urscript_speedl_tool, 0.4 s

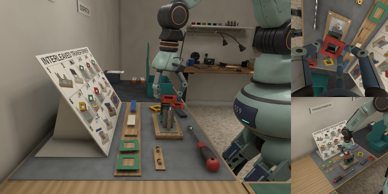R 66 186 591, -5 100 1, -99 -5 14, 49, tips 0 -54 147, 18 12 150, -18 12 149. Base. Camera 311, 1 31 95, 100 -3 0

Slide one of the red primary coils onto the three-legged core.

speedl(in_tool([-0.006, 0.001, 0.054, 0.00, 0.02, -0.32]), a=5)
rq_move(194)
set_thumb([0.000, 0.000, 0.000])
set_index([0.000, 0.000, 0.000])
set_middle([0.000, 0.000, 0.000])
set_base([0.000, 0.000, 0.000])
